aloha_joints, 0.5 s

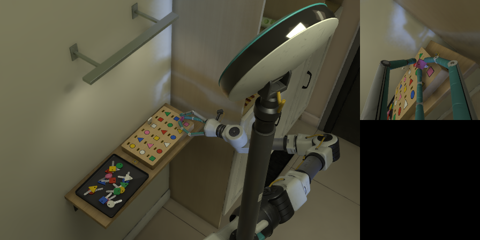R joints 53 82 -74 115 -29 -20 -73, 680 -325 62, 93 25 -27, -26 -10 -96, 27, tips 0 -18 199, 18 10 199, -18 9 200. Torso joints 299. Base. Camera -318 538 1514, 51 -43 -74, -62 -78 3
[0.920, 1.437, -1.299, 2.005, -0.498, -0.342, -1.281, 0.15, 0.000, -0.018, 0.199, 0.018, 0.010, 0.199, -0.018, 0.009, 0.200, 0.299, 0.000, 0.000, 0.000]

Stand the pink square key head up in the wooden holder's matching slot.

[0.951, 1.484, -1.309, 2.075, -0.404, -0.358, -1.353, 0.21, 0.000, -0.025, 0.199, 0.021, 0.012, 0.199, -0.021, 0.012, 0.199, 0.299, 0.000, 0.000, 0.000]
